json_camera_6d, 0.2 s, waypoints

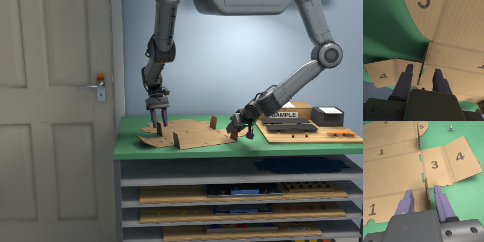R 228 36 1986, -32 41 85, 91 -10 39, 40. L -95 16 2051, 15 98 -10, 91 -10 40, 40. Base. Camera 1442, 0 -97 -25
{"right": {"position": [0.228, 0.036, 1.986], "rotation": [-0.251, -0.904, 0.345, 0.913, -0.102, 0.395], "gripper": 0.040}, "left": {"position": [-0.095, 0.016, 2.051], "rotation": [-0.380, 0.146, 0.913, 0.913, -0.099, 0.396], "gripper": 0.040}, "base": [0.000, 0.000, 0.000]}

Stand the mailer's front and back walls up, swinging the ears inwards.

{"right": {"position": [0.228, 0.035, 1.987], "rotation": [-0.253, -0.903, 0.348, 0.913, -0.104, 0.394], "gripper": 0.040}, "left": {"position": [-0.096, 0.017, 2.050], "rotation": [-0.382, 0.139, 0.914, 0.912, -0.102, 0.397], "gripper": 0.040}, "base": [0.000, 0.000, 0.000]}
